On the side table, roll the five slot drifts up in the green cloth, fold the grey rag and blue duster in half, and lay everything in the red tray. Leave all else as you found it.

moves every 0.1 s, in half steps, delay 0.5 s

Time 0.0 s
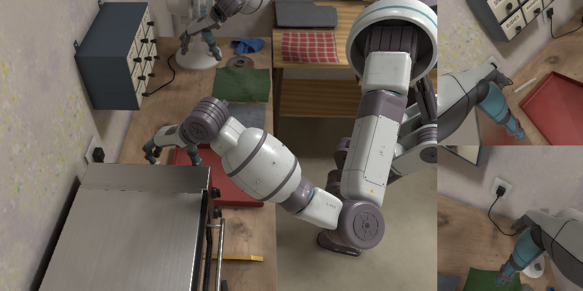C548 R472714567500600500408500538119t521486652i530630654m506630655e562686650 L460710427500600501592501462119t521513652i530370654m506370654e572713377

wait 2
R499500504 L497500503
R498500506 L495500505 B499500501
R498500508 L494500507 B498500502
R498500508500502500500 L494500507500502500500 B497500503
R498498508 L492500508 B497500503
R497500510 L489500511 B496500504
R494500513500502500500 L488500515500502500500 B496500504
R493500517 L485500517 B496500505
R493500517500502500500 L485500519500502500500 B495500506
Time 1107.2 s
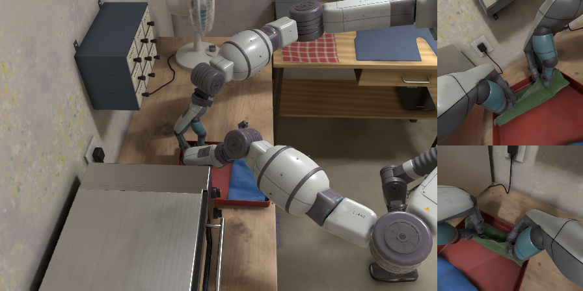C548 R471744469530590468405529492000t521551651i531567654m506565652e568683563 L471743444484598509598517489000t522451654i532436655m507439653e588695353

R509500498 L509500498
R509500498 L509502498
R508500500 L510502501
R508500500 L510502501501500502500
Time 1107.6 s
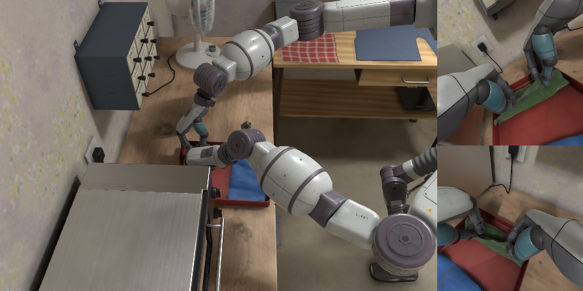C548 R472744469529590468404528492000t521551651i531567654m506565652e569683566 L473744444483598509598517489000t522451654i532436655m507439653e589695352

R508500500 L508500500
hold
L502500499
hold
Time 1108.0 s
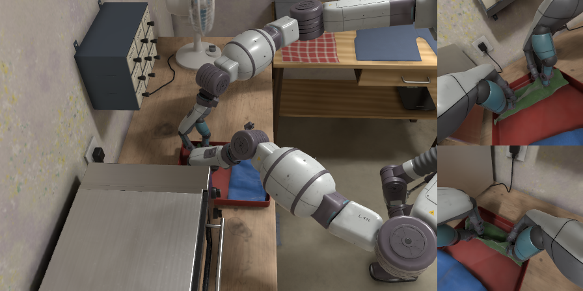C548 R474744469529590468404528492000t521551651i531567654m506565652e570683567 L475744444483598509598518489000t522451654i532436656m507439653e590695351

hold
hold
Lt501477491i497516493m500504498
Lt500492496i497503498m499493500
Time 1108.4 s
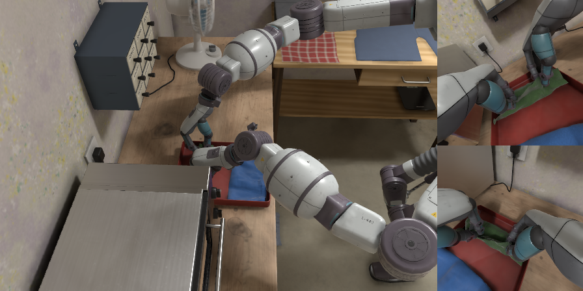C548 R475744469529590468404528492000t521551651i531567654m506565652e570684568 L476744444482598509598519489000t522451654i532436655m507439653e591696350

Lt499512499i498485500m499478502
Lt500522499i499478500m499472502
Lt501524500i499479500m500480501
Lt500514500i499487499m500490499
hold
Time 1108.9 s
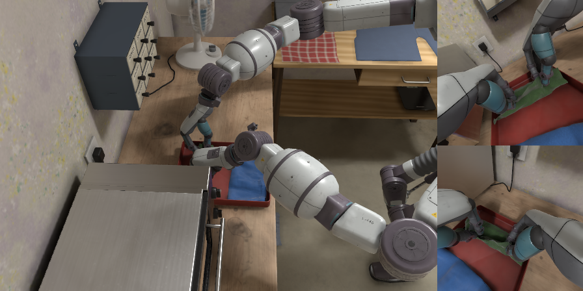C548 R475744469529590468404528492000t521551651i531567654m506565652e570684568 L476744444482598509598519489000t522451654i532435656m506438653e591696350

Lm500499500
hold
Lt500499500
hold
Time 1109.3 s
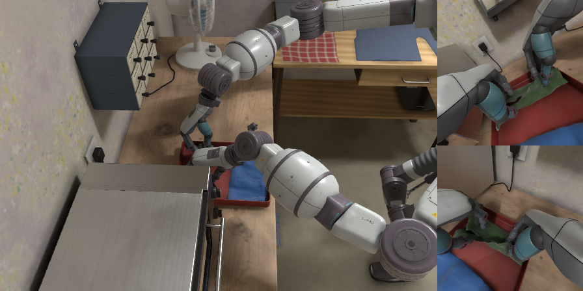C548 R475744469529590468404528492000t521551651i531567654m506565652e570684568 L476744444482598509598519489041t522473653i530413655m506412655e591696350

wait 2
L504500501499500504500
L506502500500500508500
L508504500502500509500
L508502500502500509500
L508500502500500508500
L506502500500500508500
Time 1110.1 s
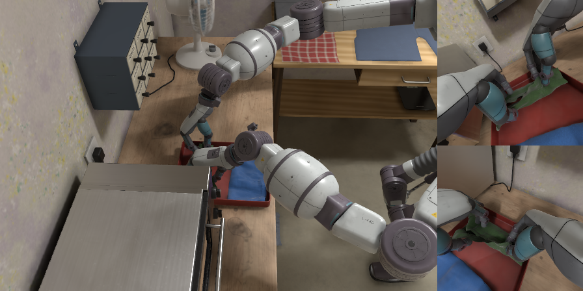C548 R475744469529590468404528492000t521551651i531567654m506565652e570684568 L476744444482598509598519490043t522473653i529411654m506410655e592696350

L504504495500498508500
L503502488500498506500
L503502488498498506500
L504502486498498506500
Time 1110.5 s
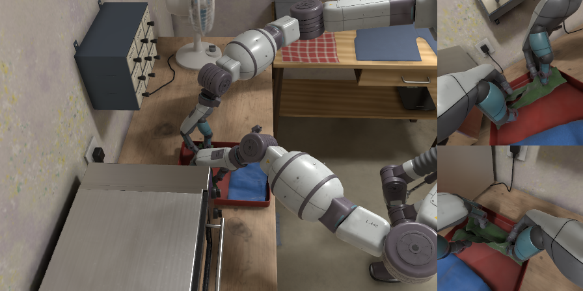C548 R475744469529590468404528492000t521551651i531567654m506565652e570684568 L478744444476597510596525490043t522473653i529411654m506411655e594698348

L505502489498498506500
L503500488498498506500e509496490
L502500486
L500500484
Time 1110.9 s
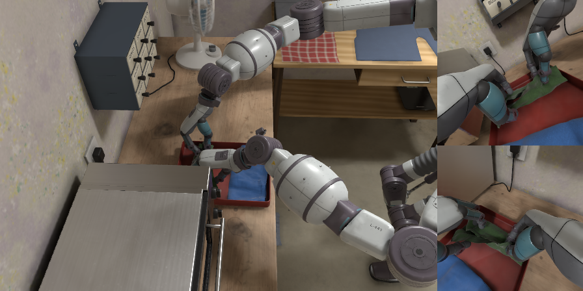C548 R475744469529590468404528492000t521551651i531567654m506565652e570684568 L478745442471595509595530491043t522473653i529411654m506411655e597699346

L501500482
L501500482498498499500
L503500482
L502500486498500499500
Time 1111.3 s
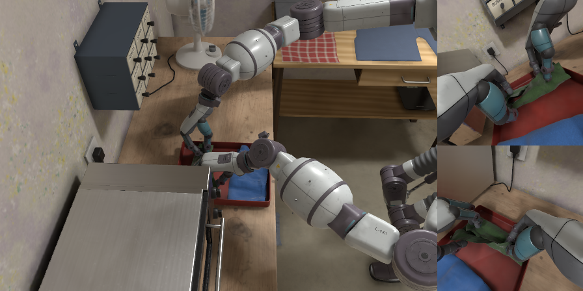C548 R475744469529590468404528492000t521551651i531567654m506565652e570684568 L479745440467594508594534492043t522473653i529411654m506411655e599699344

hold
hold
hold
L504502499500500506500t500498500i500502500m500503500
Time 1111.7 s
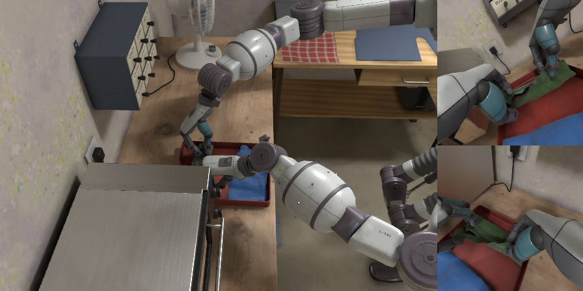C548 R475744469529590468404528492000t521551651i531567654m506565652e570684568 L479745436467594507594534492043t522473653i529411654m506411655e600698342

L511502497501500513500t500496500i500504500m500505500
L514504495502500517500m500505500
L512502495502500517500t500497500i500504500m500505500
L511504499501500511500t500497500i500504500m500505500
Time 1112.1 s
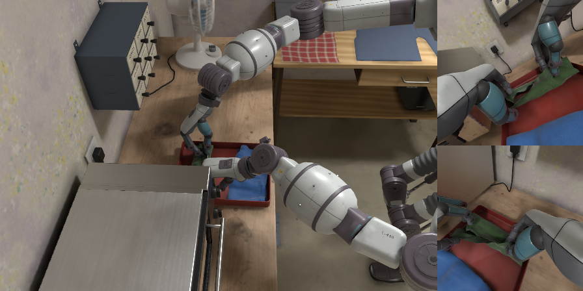C548 R475744469529590468404528492000t521551651i531567654m506565652e570684568 L479745435467594506594534492043t522473653i529411654m506411655e601698342

L508504502500500506500t500497500i500504500m500505500
L504504501500500506500t500497500i500504500m500505500
L506506500t499497500i500504500m500505500
L506506500501500504500t499496500i501504500m500505500
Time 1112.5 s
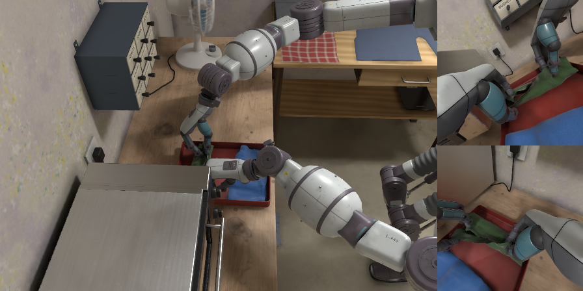C548 R475744469529590468404528492000t521551651i531567654m506565652e570684568 L481745434458591507590542492035t522470653i529414654m506415655e606701340

L504504501i501504500m500505500
L504504501500500500500t500496500i500504500m500505500
L502502501499500496500t500496500i500504500m500505500
L500504500500500494500t500496500i500504500m500505500
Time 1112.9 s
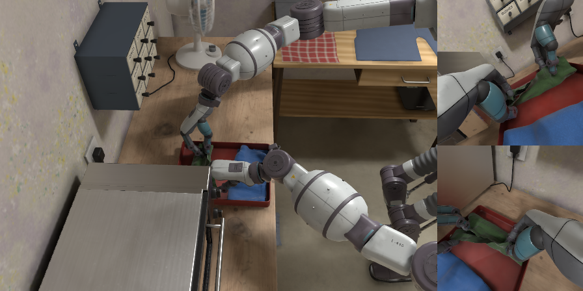C548 R475744469529590468404528492000t521551651i531567654m506565652e570684568 L482746434454588508588547492026t522467653i529419654m506422655e608702339

L500504500500500494500t500496500i500505500m500505500e490486499
L501502498500500494500t500496500i500505500m500506500e490486499
L501500498500500492500t500496500i500505500m500506500
Lt500496500i500505500m500506500
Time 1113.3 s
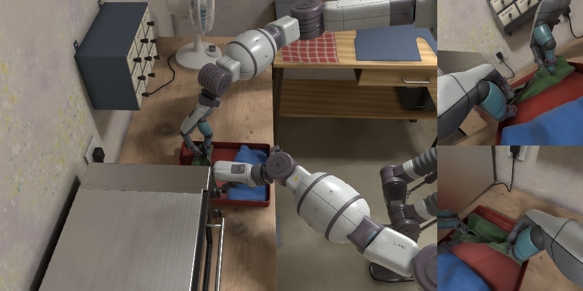C548 R475744469529590468404528492000t521551651i531567654m506565652e570684568 L483747434453588508587548492016t521462653i530424654m506428655e608703339

Lt500496500i500505500
Lt500496500i500505500
Lt500496500i500506499
Lt500495500
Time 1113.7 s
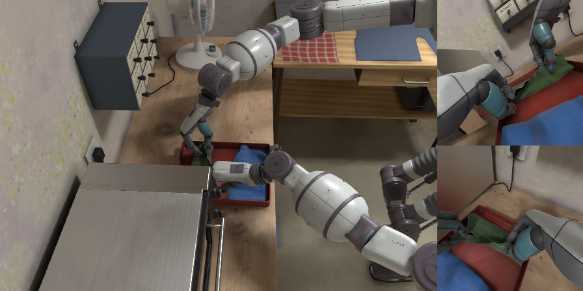C548 R475744469529590468404528492000t521551651i531567654m506565652e570684568 L483748434457590507590544492005t521457653i530430655m506435655e607701339

Lt500494500
Lt500498499i500503499
Lt501490496i499508497m500503498
Lt502482494i499514495m501506497
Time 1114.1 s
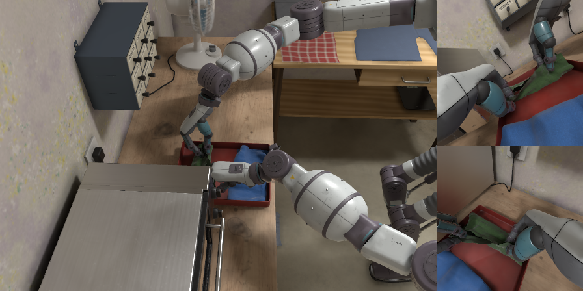C548 R475744469529590468404528492000t521551651i531567654m506565652e570684568 L484748434459591508590542492000t522453653i530435655m506439655e606700339

Lt502476491i498517493m501507496
hold
hold
Li501517493
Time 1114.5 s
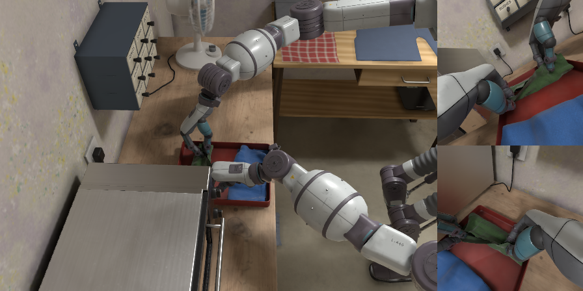C548 R475744469529590468404528492000t521551651i531567654m506565652e570684568 L484748434458591508590542492000t521453654i530435655m506439655e606700339

hold
hold
hold
hold
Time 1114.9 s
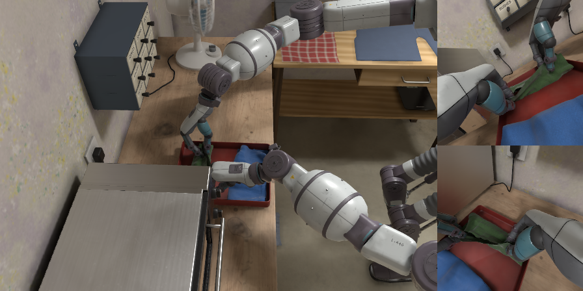C548 R475744469529590468404528492000t521551651i531567654m506565652e570684568 L484748434458591508590542492000t520452653i527436655m506440654e606700339

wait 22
Rt502513495i499489496m500500499
Rt501499499i499501499m500509501
Rt500482502i499516501m500516502
Rt501475502i499522501m500522503
Rt500477502i500520501m500520502
Rt500488501
Rt500496500i500508500m500504500
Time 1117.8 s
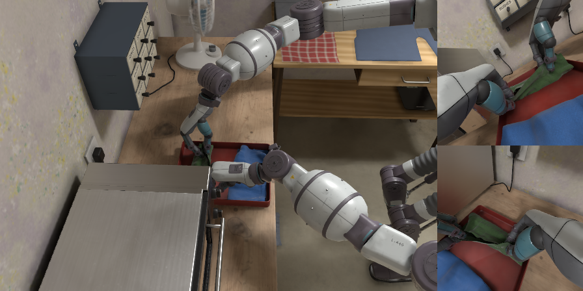C548 R475744469529590468404528492000t521551651i531567654m506566652e570684568 L484748434458591508590542492000t521451653i530436655m506440654e606700339

Ri500507500
Ri500507500m500499500
hold
Ri500506501
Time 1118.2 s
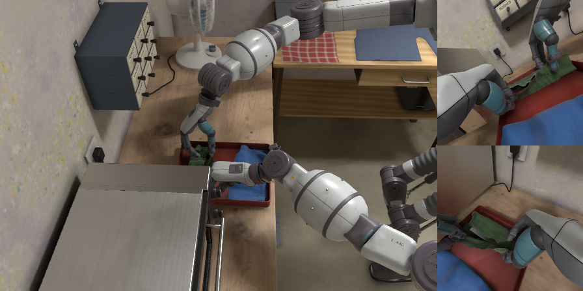C548 R475744469529590468404528492039t521527653i530586654m506589655e570684568 L484748434458591508590542492000t520451653i530436655m506440654e606700339

hold
R502506499501500504500 L498502499
R506506500502500515500
R513504499502500523500
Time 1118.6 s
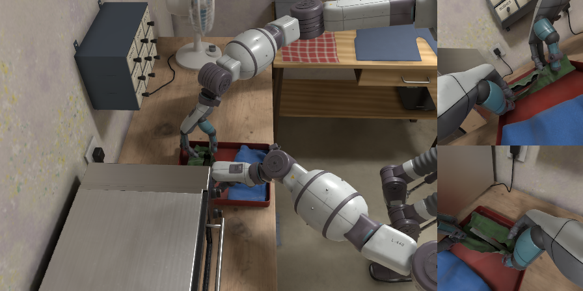C548 R475744469529590468404528492044t521526653i530590654m506591655e570684568 L484748434458591508590542492000t520451653i530436655m506440654e606700339

R515498500500500529500i500500501e515502543
R515498500500500529500i500497500
R515498500500500529500i500495500
R515502500501500525500
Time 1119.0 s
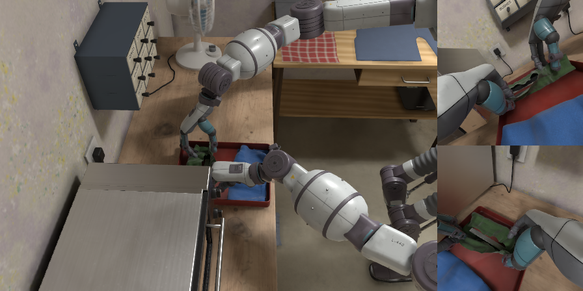C548 R475744469526591468403525492046t521526653i530594655m506591655e571684570 L483748434458591508590542492000t520451653i530436655m506440654e606700339

R512502503501502521500
R512502503502502517500
R513504506504502518500e512510518
R511504505504502518500
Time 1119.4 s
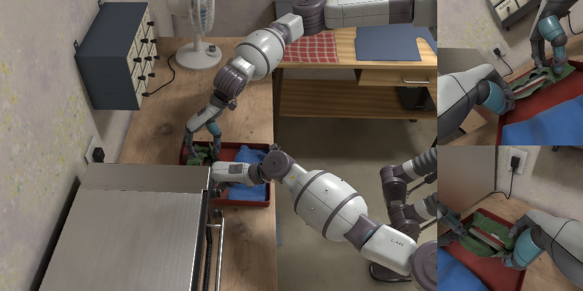C548 R477744469507595469400505493046t521525653i530593655m506591655e574685579 L484748434458591508590542492000t520451653i530436655m506440654e606700339

R511504505504502516500
R512506508503502513500
R511502507503502511500
R508502508504504509500
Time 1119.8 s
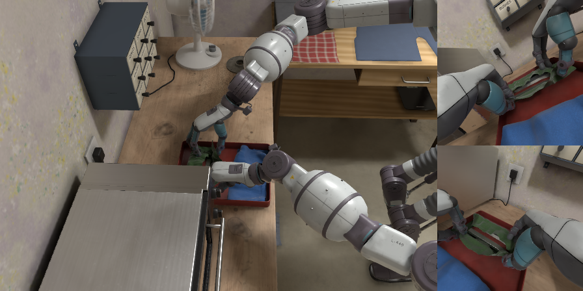C548 R479744470493595470401491494044t521525653i530590655m506591655e577688582 L483748434459591508590542492000t520451653i530436655m506440654e606700339

R509500506504504507500
R508504508505504505500
R509502506504504507500
R507502506505504505500
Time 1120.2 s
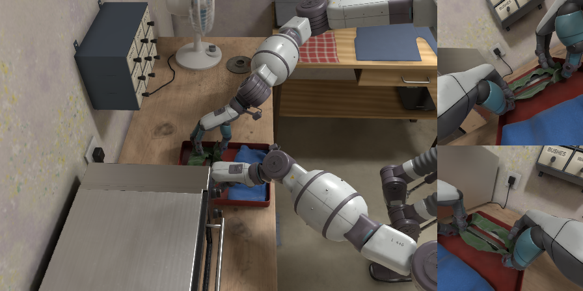C548 R481745471480594473402478495044t521525653i530590655m506591655e580692586 L483748434458591508590542492000t520451653i530436655m506440654e607700339

hold
hold
hold
hold
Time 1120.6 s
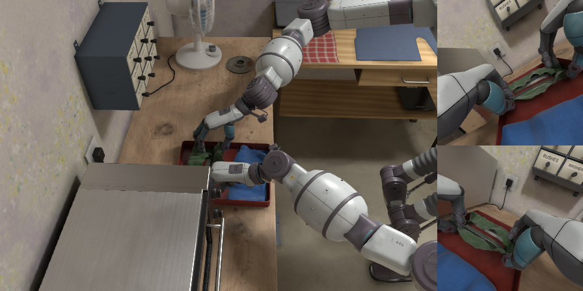C548 R483745473474594477404473498044t521525653i530590655m506591655e581694587 L483748434458591508590542492000t520451653i530436655m506440654e607700339

hold
hold
hold
hold
hold
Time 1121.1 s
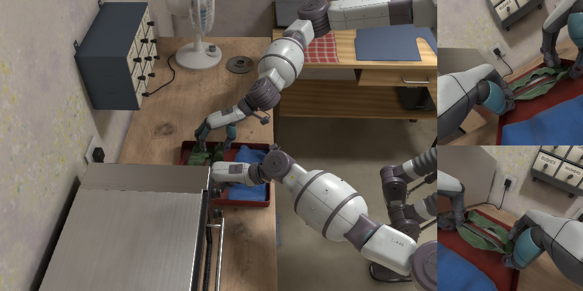C548 R483745474472594479404471498044t521525653i530590655m506591655e581694587 L483748434458591508590542492000t520451653i530436655m506440654e606700339

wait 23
R506502500500498508500t500501500i500498500m500499500e506506508
R510504501500496516500t500504500i500494500m500496500
R514506502499494520500t500505500i500493500m500495500
R512504501497494520500t500505500i500493500m500495500
R511506499498496514500t500505500i500493500m500495500
R508508500t500504500i500493500m500495500
R506506500499498504500t500505500i500493500m500495500
R506504500499498504500t500505500i500493500m500495500e505502505
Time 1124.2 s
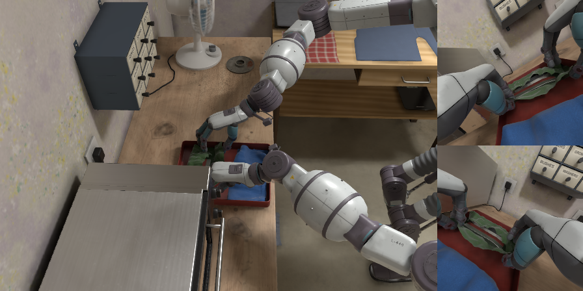C548 R484746474466591478407464497039t521527653i530586655m506588655e584697589 L483748434459591508590542492000t520451653i530436655m506440654e607700339

R508506500499498504500t500505500i500493500m500495500
R508506500t500505500i500493500m500495500
R504506499501500498500t500505500i500493499m500495500
R500502500502500494500t500505500i500492499m500495500
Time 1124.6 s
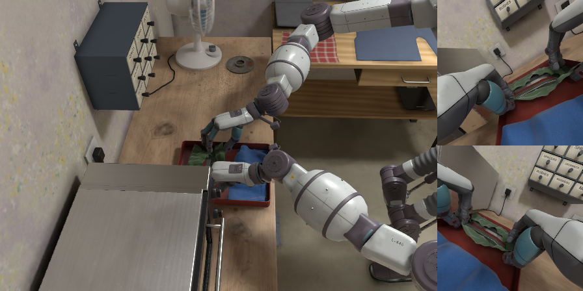C548 R486747474459588477410457495026t522533653i530578655m506582655e586701591 L483748434458591508590542492000t520451653i530436655m506440654e606700339

R498502499502500492500t500505500i500493499m500495500 L500500500
R500504500500500492500t500506500m500495500
R500504500500500492500t499506500m500495500
R498502501500500492500t499506500m500494500
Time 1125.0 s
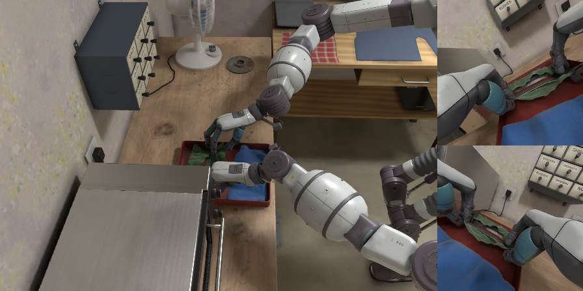C548 R487748474457587476411455494013t522539654i530569655m506576655e587701592 L483748434458591508590542492000t520451653i530436655m506440654e607700339

Rt500507499m500494499
R500500500t500508499i500497499m500494499
Rt501505498i500498499m500500499
Rt501513496i499492497m500498499
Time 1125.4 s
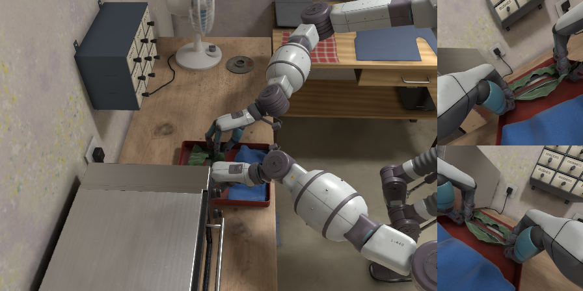C548 R487748474462589476409460494001t522544654i530563655m506569655e586700591 L483748434458591508590542492000t520451653i530436655m506440654e606700339

Rt502520493i499486495m500496498
Rt503525491i499483493m500494497
hold
hold
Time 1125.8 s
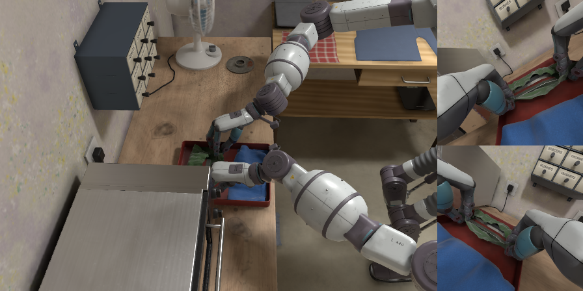C548 R487749474465591476408462494000t521548654i530564655m506562654e585699591 L483748434458591508590542492000t520451653i530436655m506440654e606700339

hold
hold
hold
hold
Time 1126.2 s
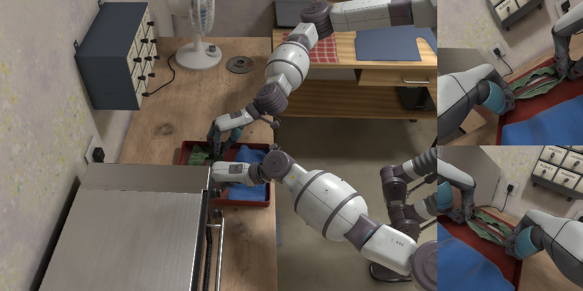C548 R487749474465591476408462494000t521551653i532563655m506562653e585699591 L483748434458591508590542492000t520451653i530436655m506440654e606700339

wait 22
R496496501500500494500 L498496499499500498500
R493490502501500490500 L498492499498498493500
R491486502501500488500 L496488501496498493500
R493490502500500485500e486468498 L496492501496498491500
R493488502500500485500 L496490501498498491500
R493488502499500487500 L496490499498498491500
R489488501500500485500 L492488500498496491500
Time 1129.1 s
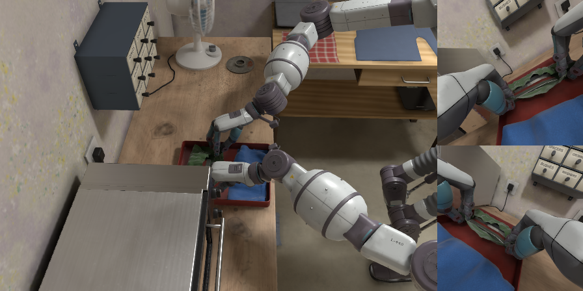C548 R487748474468592476406466494000t521551653i533564655m506562653e584697591 L483747434460591507591540492000t520451653i530436655m506440654e606699339

R485488502499500481500 L485488500496496491500
R481486503497500481500 L485490502497496489500
R480488505497502481500 L485490500495496488500
R480486505499502481500 L485488500497496489500
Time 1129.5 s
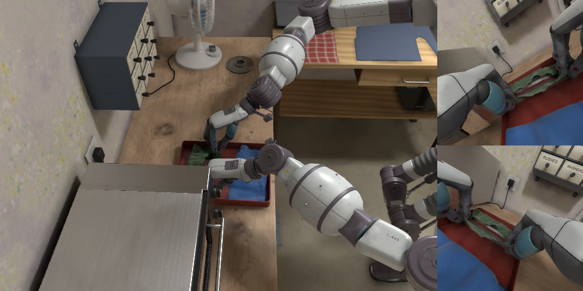C548 R486746474477594476403475494000t521551653i533564655m506562653e582691590 L483745434466594504594534493000t520451653i530436655m506440654e603698341

R482488504499502481500e482470483 L485488500496496491500
R482494504499502481500 L484492500497496489500
R479498502499502481500 L481496501497496489500
R478500504499502481500 L479498501499496489500
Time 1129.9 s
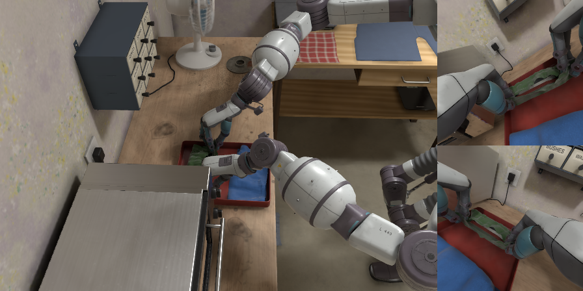C548 R483744475490596475401488494000t521551653i533564655m506562653e579686588 L480743434473596501596527495000t520451653i530436655m506440654e598696344

R479500502501502482500 L481500501499496489500e476488518
R479500502501502482500 L481498501499496489500
R481500503501502482500 L482498499497496489500
R484506504500502484500 L485504500498498491500
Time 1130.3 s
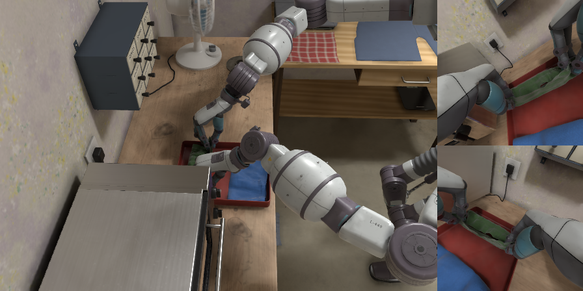C548 R480742475503596474400502495000t521551653i533564655m506562653e575681583 L477741434481598498598519497000t520451653i530436655m506440654e593695348

R485508502499502487500 L487506503499498496500
R487510501499502487500 L489508501499498496500
R487508501499502487500 L489508501497498495500
R487508501499502487500 L491506502497498495500
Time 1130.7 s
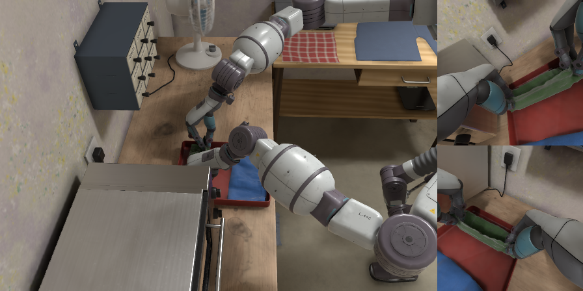C548 R476742476517595473401516497000t521551653i533564655m506562653e572679577 L473742434489599496599511500000t520451653i530436655m506440654e588693352

R489510501499502489500 L491508502
R494510500500502492500 L493508502499500498500
R496508499502502494500 L498510501
R496508499 L498508499
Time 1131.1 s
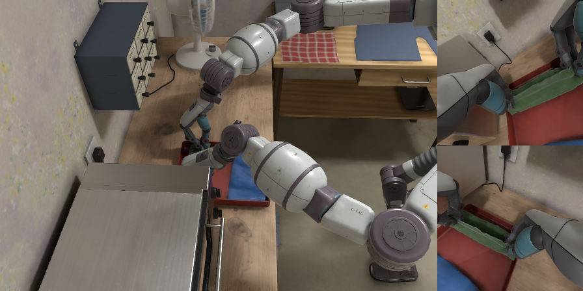C548 R473744476526593472403526497000t521551653i533564655m506562653e570680571 L471743434493600495600507501000t520451653i530436655m506440654e585693355

R498508499501500496500 L500508500
R500506500 L499506502
hold
hold
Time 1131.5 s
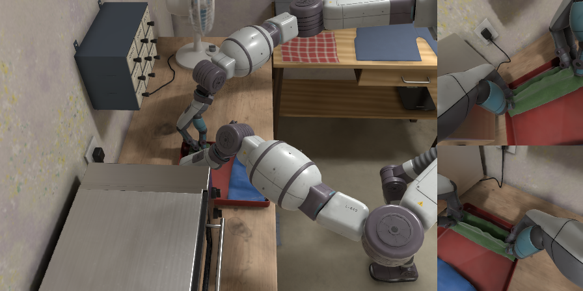C548 R472746476532590471405533499000t521551653i533564655m506562653e569681567 L469745435495600494600505501000t520451653i530436655m506440654e583693357

R500500500
hold
hold
R498500499 L498498499
